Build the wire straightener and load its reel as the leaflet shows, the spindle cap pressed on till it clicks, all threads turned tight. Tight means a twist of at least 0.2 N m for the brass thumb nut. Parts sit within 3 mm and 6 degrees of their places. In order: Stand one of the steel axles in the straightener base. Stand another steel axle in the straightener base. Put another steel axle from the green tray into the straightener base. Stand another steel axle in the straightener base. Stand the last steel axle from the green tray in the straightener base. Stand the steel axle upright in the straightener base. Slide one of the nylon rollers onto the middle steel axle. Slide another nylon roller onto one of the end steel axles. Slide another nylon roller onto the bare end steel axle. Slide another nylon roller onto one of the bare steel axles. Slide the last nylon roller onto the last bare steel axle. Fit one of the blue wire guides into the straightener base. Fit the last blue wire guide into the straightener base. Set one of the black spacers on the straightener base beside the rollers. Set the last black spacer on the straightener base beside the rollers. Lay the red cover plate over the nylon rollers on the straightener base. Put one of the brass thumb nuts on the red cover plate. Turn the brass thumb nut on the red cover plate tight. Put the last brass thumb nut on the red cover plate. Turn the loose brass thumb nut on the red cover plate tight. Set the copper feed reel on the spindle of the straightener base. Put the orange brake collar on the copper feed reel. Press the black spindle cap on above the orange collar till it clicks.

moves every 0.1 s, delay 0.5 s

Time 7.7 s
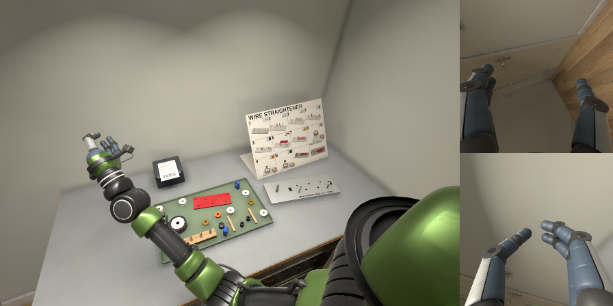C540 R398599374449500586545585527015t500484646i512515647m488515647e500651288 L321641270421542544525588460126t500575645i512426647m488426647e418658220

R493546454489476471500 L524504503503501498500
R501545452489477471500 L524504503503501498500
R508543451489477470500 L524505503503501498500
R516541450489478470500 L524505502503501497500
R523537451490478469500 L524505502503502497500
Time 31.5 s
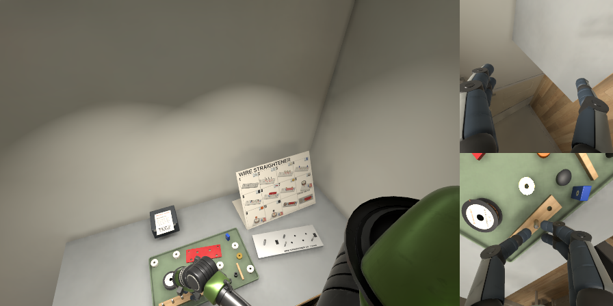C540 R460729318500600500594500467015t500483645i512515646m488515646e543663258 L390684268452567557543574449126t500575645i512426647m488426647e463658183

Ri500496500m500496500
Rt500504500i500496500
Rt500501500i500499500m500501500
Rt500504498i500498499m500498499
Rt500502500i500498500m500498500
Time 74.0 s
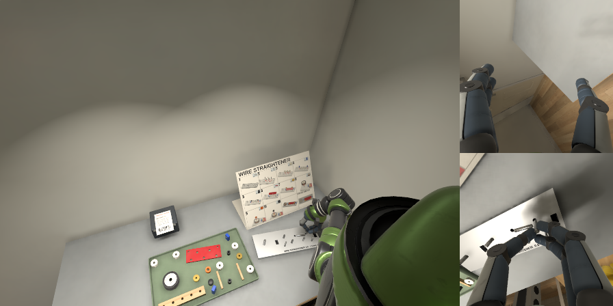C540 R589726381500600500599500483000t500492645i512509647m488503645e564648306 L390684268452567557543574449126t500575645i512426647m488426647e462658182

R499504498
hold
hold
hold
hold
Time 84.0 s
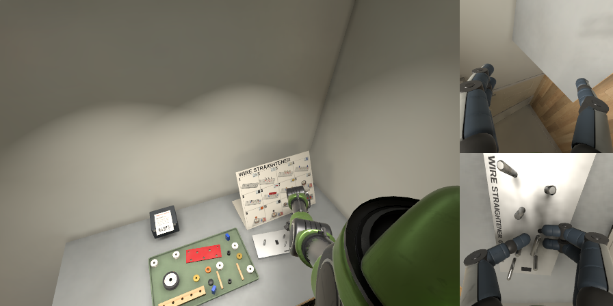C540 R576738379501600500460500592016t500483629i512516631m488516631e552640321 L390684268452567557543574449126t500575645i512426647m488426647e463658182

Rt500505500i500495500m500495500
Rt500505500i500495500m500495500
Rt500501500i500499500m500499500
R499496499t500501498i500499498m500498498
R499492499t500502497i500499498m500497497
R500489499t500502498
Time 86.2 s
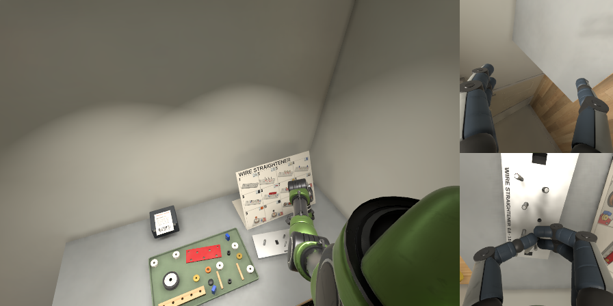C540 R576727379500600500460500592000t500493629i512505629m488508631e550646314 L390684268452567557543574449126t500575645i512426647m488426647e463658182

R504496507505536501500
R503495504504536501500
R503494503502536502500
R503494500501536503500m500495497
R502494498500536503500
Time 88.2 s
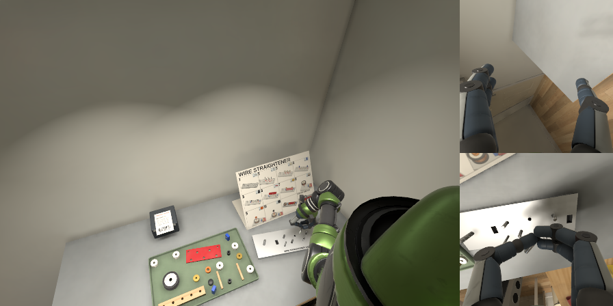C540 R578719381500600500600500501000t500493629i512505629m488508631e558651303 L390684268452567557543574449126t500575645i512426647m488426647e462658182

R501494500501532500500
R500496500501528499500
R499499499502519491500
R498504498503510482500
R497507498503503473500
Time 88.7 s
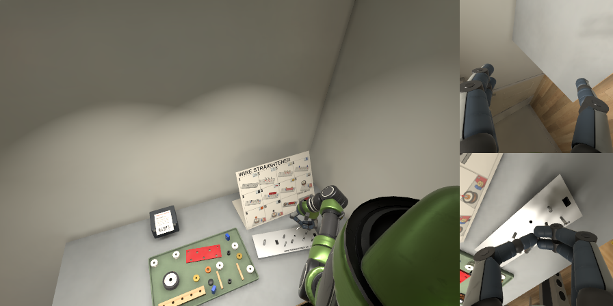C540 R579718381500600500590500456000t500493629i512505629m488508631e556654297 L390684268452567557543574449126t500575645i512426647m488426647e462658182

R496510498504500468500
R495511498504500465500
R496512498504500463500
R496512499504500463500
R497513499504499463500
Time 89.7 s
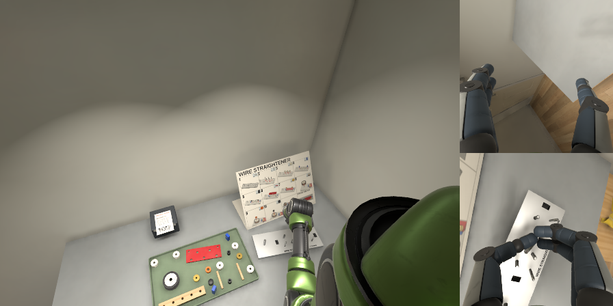C540 R579722381554584504558467426000t500493629i512505629m488508631e542661282 L390684268452567557543574449126t500575645i512426647m488426647e463658183

hold
hold
hold
hold
hold
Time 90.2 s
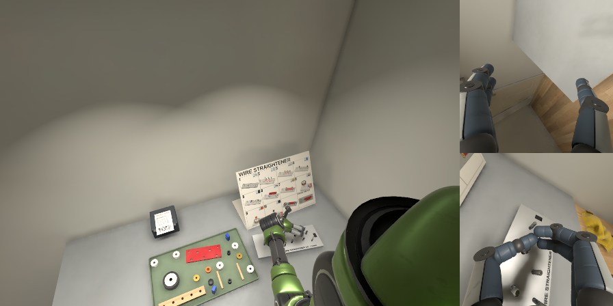C540 R579727381589545507534445424000t500493629i512505629m488507631e537660284 L390684268452567557543574449126t500575645i512426647m488426647e463658182

hold
R500501499500500498500
R500502499499499496500
R499503499
R498503499
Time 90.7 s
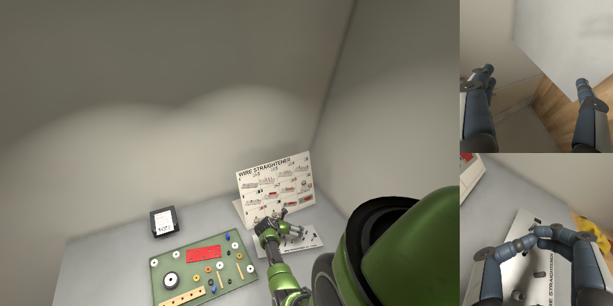C540 R579728381591540508532444424000t500493629i512505629m488508631e537660284 L390684268452567557543574449126t500575645i512426647m488426647e463658182

R498504499500500499500
R498504499
R497503499
R496502499
R495500499
R495500498
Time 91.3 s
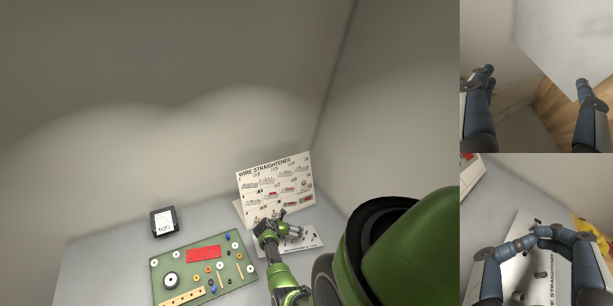C540 R579729381592537509530442425000t500493629i512505629m488508631e537660286 L390684268452567557543574449126t500575645i512426647m488426647e463658182

R495500498
R495501498
R496501499
R497501499
hold
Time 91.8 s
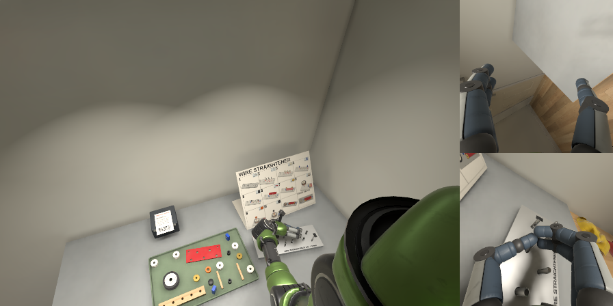C540 R577730381593537509530442425000t500493629i512505629m488508631e536660287 L390684268452567557543574449126t500575645i512426647m488426647e463658182

hold
R500500499
hold
hold
hold
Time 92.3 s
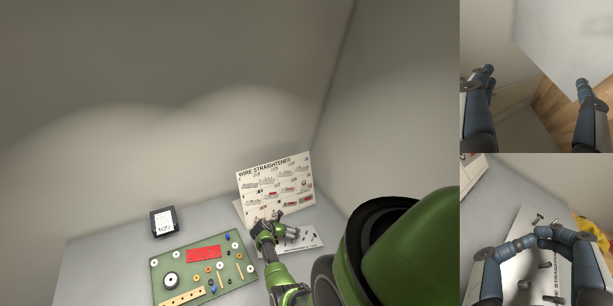C540 R576731381593537508530442424000t500493629i512505629m488508631e536660287 L390684268452567557543574449126t500575645i512426647m488426647e463658182

Rt500501500m500496497
Rm500499499
Rt500499500i500501500m500501500
Rt500498500i500503500m500502500
Rt500496500i500504500m500503500
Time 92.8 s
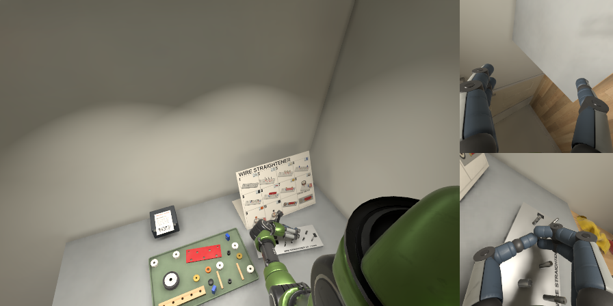C540 R575731381593537508530442425000t500493629i512505629m488508631e536660287 L390684268452567557543574449126t500575645i512426647m488426647e463658182

Rt500495500i500505500m500505500
Rt500491500i500510501m500509500
Rt500492500m500507499
hold
hold
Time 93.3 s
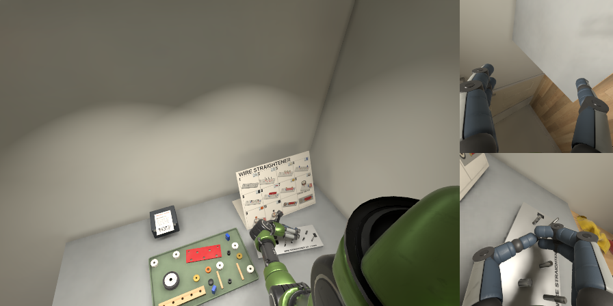C540 R575731381593537508530442424001t500491629i512507629m488510631e536660287 L390684268452567557543574449126t500575645i512426647m488426647e463658182

R499499499i500502500
R495497499
R490495498
R485493498500500501500
R485492497500500504500
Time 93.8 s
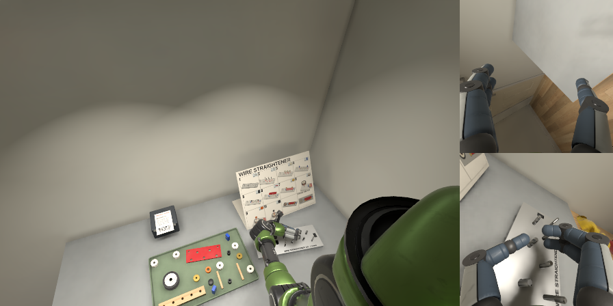C540 R575731381593537508530442425019t500481629i512517630m488518630e536660287 L390684268452567557543574449126t500575645i512426647m488426647e463658182

R489490498499500513500
R495488498498500522500
R500486499497500530500
R502485499497500534500
R502485500497500535500
R502486500497500536500
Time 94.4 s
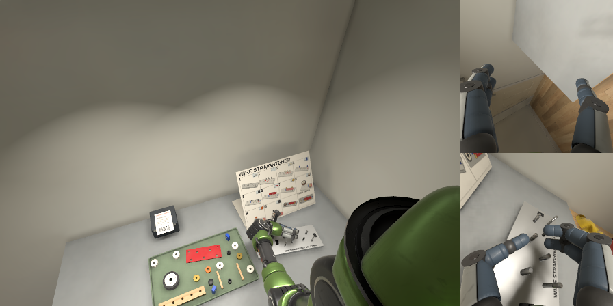C540 R571729381592538508531442425020t500481629i512518630m488518630e535660285 L390684268452567557543574449126t500575645i512426647m488426647e463658182

R502487500497500536500
R503487501497500537500
R503487500497500537500
R504487500497500536500
R503488500497499533500
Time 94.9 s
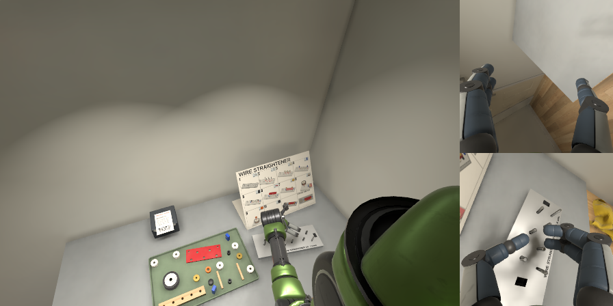C540 R570725380567574506553458427020t500481629i512518630m488518630e539661279 L390684268452567557543574449126t500575645i512426647m488426647e463658183

R503490499497499528500
R502493499498500519500
R501495499
hold
hold
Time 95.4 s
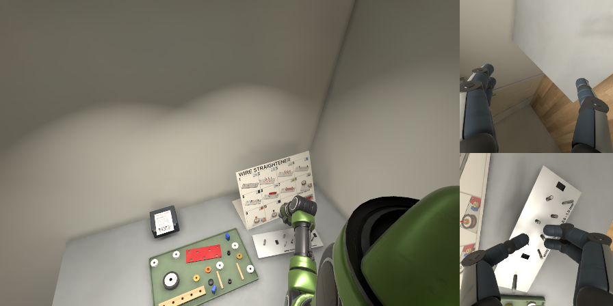C540 R570720380521598502568487428020t500481629i512518630m488518630e546660285 L390684268452567557543574449126t500575645i512426647m488426647e463658182

hold
R489497494500499500500
R478496490
R464496484
R455497480500498500500
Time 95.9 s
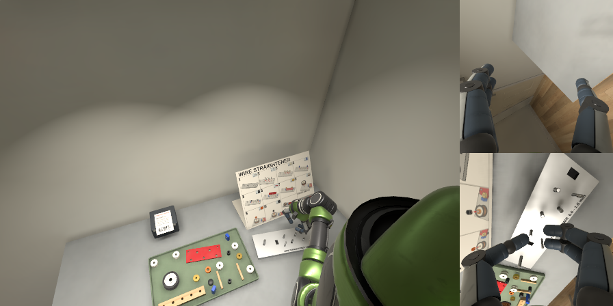C540 R570718381500600500570500428020t500481629i512518630m488518630e549659288 L390684268452567557543574449126t500575645i512426647m488426647e462658182

R450498478
R450500478500498500500
R456503481
R466506485500498500500
R479505490
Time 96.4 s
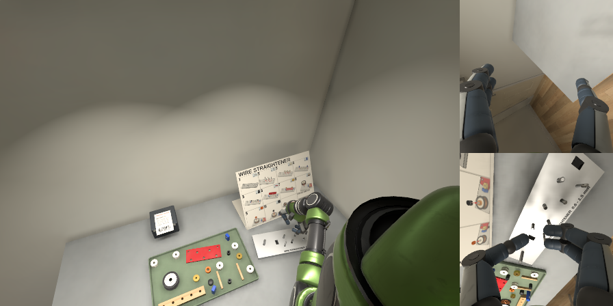C540 R562718377500600500570500429020t500481629i512518630m488518630e545660282 L390684268452567557543574449126t500575645i512426647m488426647e462658182

R490503495
hold
hold
hold
hold
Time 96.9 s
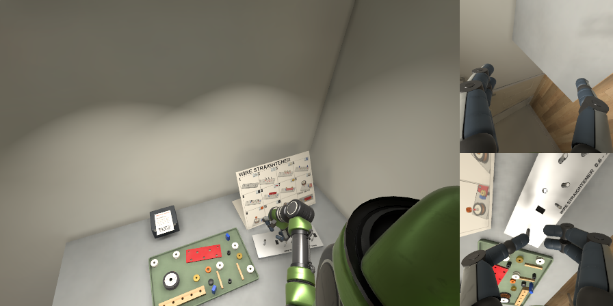C540 R544719370501600500572500431020t500481629i512518630m488518630e540662273 L390684268452567557543574449126t500575645i512426647m488426647e463658183

Rt500498503i500502503m500502503
Rt500486512i500513511m500514511
Rt500465518i500534518m500534518
Rt500454513i500543513m500543513
Rt500461504i500537505m500537505
hold
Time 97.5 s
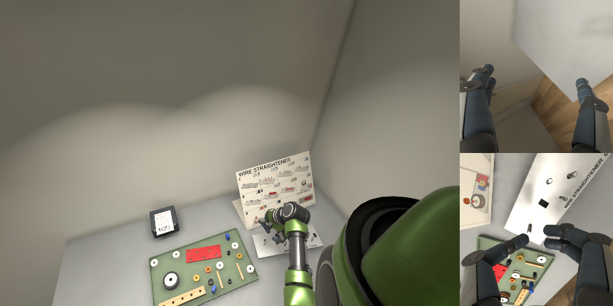C540 R543719370500600500572500431021t500480630i512519631m488519631e540662273 L390684268452567557543574449126t500575645i512426647m488426647e463658183

Rt500490498i500513498m500512498
hold
Ri500504499
R494500496t500509500i500492499m500493499
R483500492t500512500i500488500m500489500
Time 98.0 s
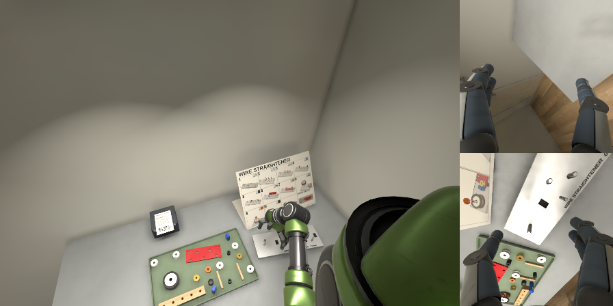C540 R543719370500600500572500431122t500429646i512567648m488568648e540662273 L390684268452567557543574449126t500575645i512426647m488426647e463658183

R468501486500499500500t500511500i500489500m500489500
R455501481t500511499i500489499m500490499
R445501476500498500500t500511500i500489500m500490500
R440501474501498501500t500511500i500489500m500489500
R439502474501497501500t500512500i500488500m500488500
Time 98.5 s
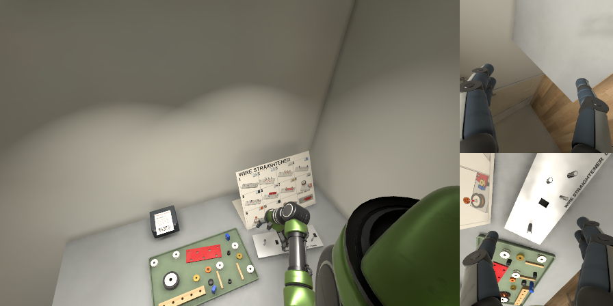C540 R541719369500600500572500431116t500433646i512565647m488566647e539663272 L390684268452567557543574449126t500575645i512426647m488426647e462658182

R439502474t500511500i500488500m500489500
R439502474500498501500t500511500i500488500m500489500
R439503474500498501500t500512500i500488500m500488500
R442506475500498501500t500512500i500488500m500488500
R446512477500498501500t500512500i500489500m500488500
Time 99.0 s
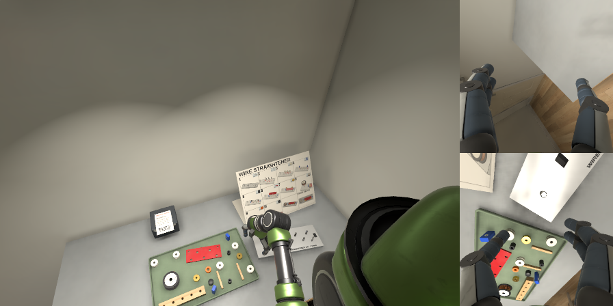C540 R519720360500600500574500433082t500450646i512549647m488549647e538663262 L390684268452567557543574449126t500575645i512426647m488426647e463658183

R456519481500498500500t500503499i500497499m500498499
R469525487t500506499i500495499m500495499
R483523492t500501500i500499500m500499500
R493515496t500505500i500497500m500496500
R498506498t500501500
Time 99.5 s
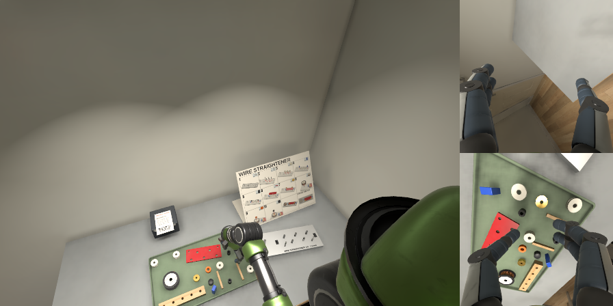C540 R497722351500600500576500435050t500466646i512533647m488534647e539663259 L390684268452567557543574449126t500575645i512426647m488426647e463658183

Rt500503500
Rt500499500
hold
hold
hold
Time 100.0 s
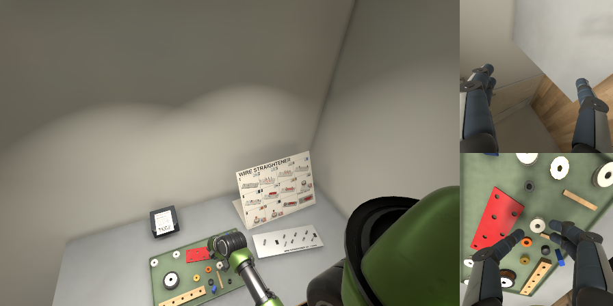C540 R486730347501600500577499436038t500473645i512527646m488528646e539663260 L390684268452567557543574449126t500575645i512426647m488426647e463658183

hold
R501500500
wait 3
R501502499
R501506498500499501500
R501511498
R501515498
R501516499500500500500
R501513500
R501509499
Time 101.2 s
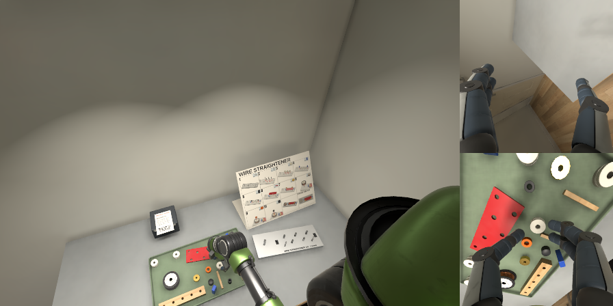C540 R486731347500600500577500436038t500472645i512527646m488527646e539663260 L390684268452567557543574449126t500575645i512426647m488426647e463658183

hold
R500501499
Rt500504500i500497500m500496500
Ri500496500
Rt500505500i500496500m500496500
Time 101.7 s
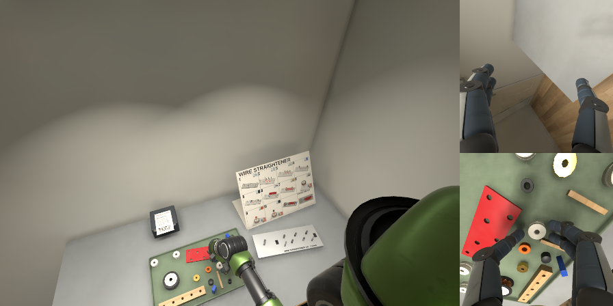C540 R487736347500600500577500437038t500472645i512526646m488527646e539663260 L390684268452567557543574449126t500575645i512426647m488426647e463658183

Rt500504500i500496500m500496500
Rt500504500i500496500m500496500
Rt500504500i500496500m500496500
Rt500504500i500496500m500496500
Rt500499500i500499500m500501500
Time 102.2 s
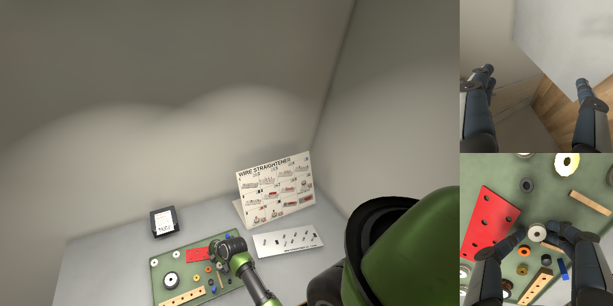C540 R486737347500600500577500437031t500475645i512524646m488524646e539663261 L390684268452567557543574449126t500575645i512426647m488426647e463658183

Rt500503499i500499500m500498499
Rt500507498i500496499m500495499
Rt500510497i500495498m500493498
Rt500508497i500494498
Rt500508497i500493498m500492498
hold
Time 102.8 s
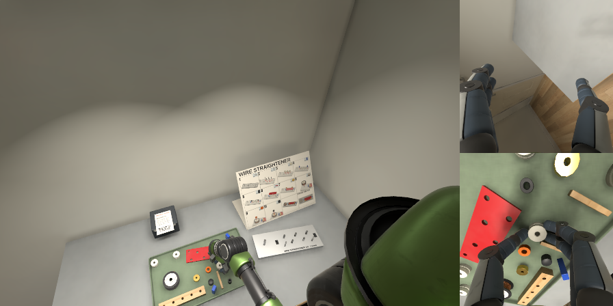C540 R486737347500600500577500437025t500478646i512520647m488521647e539663261 L390684268452567557543574449126t500575645i512426647m488426647e463658183

hold
R502487500
R504474501500499500500
R512461504500497500500
R521458507500494500500
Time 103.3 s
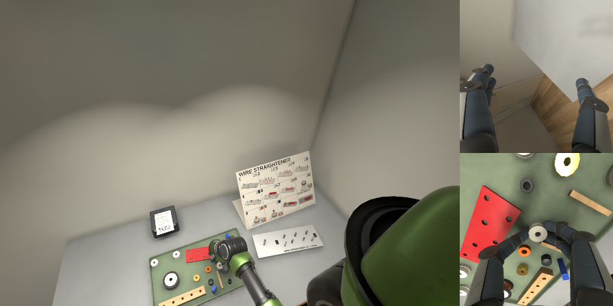C540 R486737347500600500577500437022t500481645i512519646m488520647e539663261 L390684268452567557543574449126t500575645i512426647m488426647e463658183

R537465512500490500500
R550475518500486500500
R561487522500483500500
R565494525500481500500
R567499525500481499500
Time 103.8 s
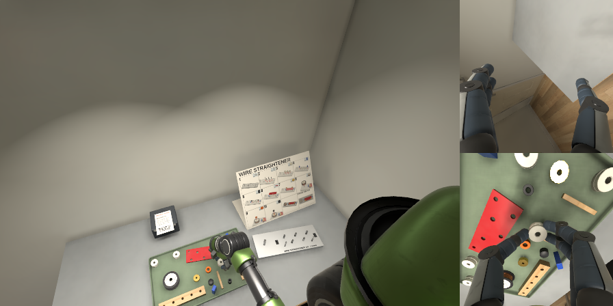C540 R489729348500600500578500438022t500481645i512519646m488520647e539663259 L390684268452567557543574449126t500575645i512426647m488426647e463658183

R568499526500480499500
R568499525500481499500
R569499525500480499500
R568499525500481499500
R568499525500481499500
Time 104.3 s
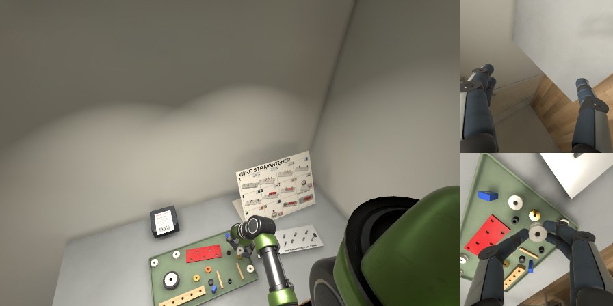C540 R513721357499600500591501459022t500481645i512519646m488520647e538663264 L390684268452567557543574449126t500575645i512426647m488426647e463658183

R568499525500481499500
R568499525500481499500
R567501524500481500500
R563503522500482500500
R552510518500485499500
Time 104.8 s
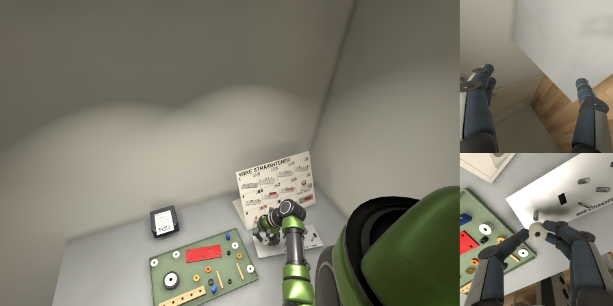C540 R539721367499600501599501483022t500481645i512519646m488520647e540662276 L390684268452567557543574449126t500575645i512426647m488426647e463658183

R538514513500489499500
R522512507500493499500
hold
hold
hold
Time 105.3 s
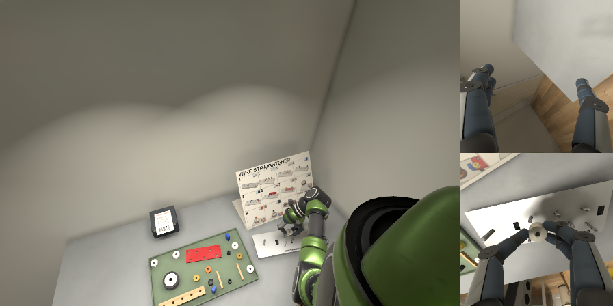C540 R568723378499600501599501512022t500481645i512519646m488520647e554653300 L390684268452567557543574449126t500575645i512426647m488426647e462658182

hold
hold
R500500499
hold
R500500501
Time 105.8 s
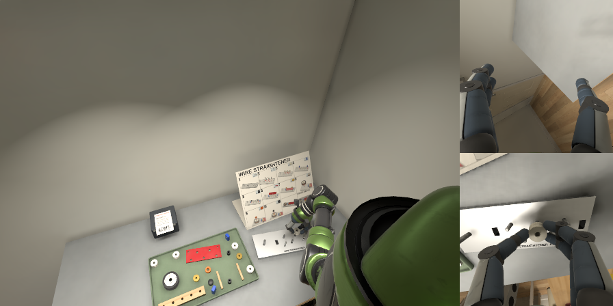C540 R574726380500600500598500518022t500481645i512519646m488520647e557650306 L390684268452567557543574449126t500575645i512426647m488426647e462658182

R499501502
R499503501
R499506498
R500511497t500507498m500491497
R500515498
R500517499
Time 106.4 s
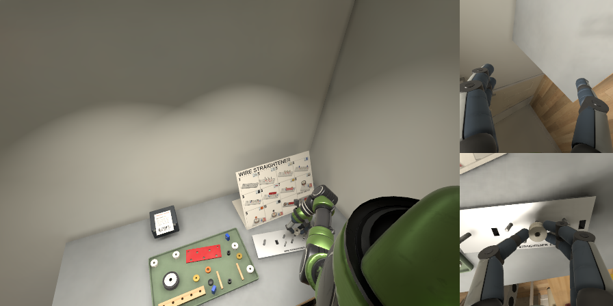C540 R574726380500600500598500518022t500481645i512519646m488520647e557650306 L390684268452567557543574449126t500575645i512426647m488426647e462658182

R500515499
R500510498
hold
hold
R499500499
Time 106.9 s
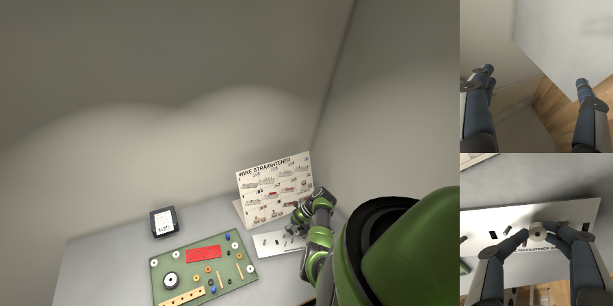C540 R574731380500600500598500518022t500481645i512519646m488520646e558648308 L390684268452567557543574449126t500575645i512426647m488426647e462658182

hold
hold
Rt500504499i500497499m500496499
Rt500499500i500499500m500499500
Rt500498500i500502500m500501500
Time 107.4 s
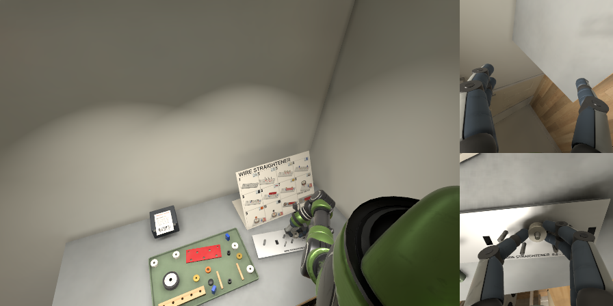C540 R574734380500600500598500518022t500480645i512518646m488520646e559647309 L390684268452567557543574449126t500575645i512426647m488426647e463658182

Rt500497500i500503500m500503500
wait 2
R500492499
R499480499t500499500i500501500
R492469498t500496500i500505500m500504500
R479464495t500496500
R462469492
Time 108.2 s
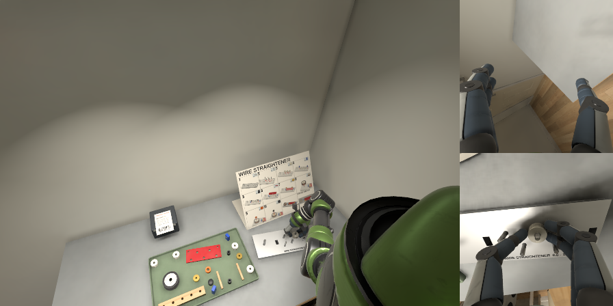C540 R574734380500600500598500518027t500477645i512521646m488522646e559647309 L390684268452567557543574449126t500575645i512426647m488426647e462658182

R446480489t500498500
R435491488
R430497487
R429499487
R430499486
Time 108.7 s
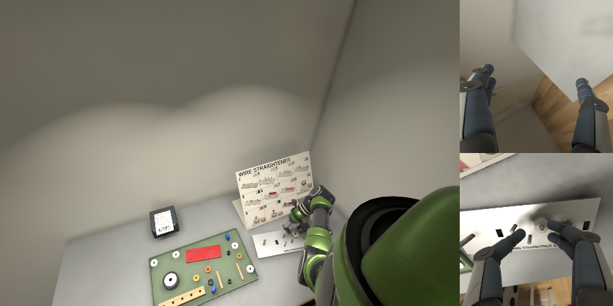C540 R568724379500600501598500518036t500473645i512526646m488526646e554652303 L390684268452567557543574449126t500575645i512426647m488426647e462658182

R430499487
R430499487
R429499487
R429500487
R429499487
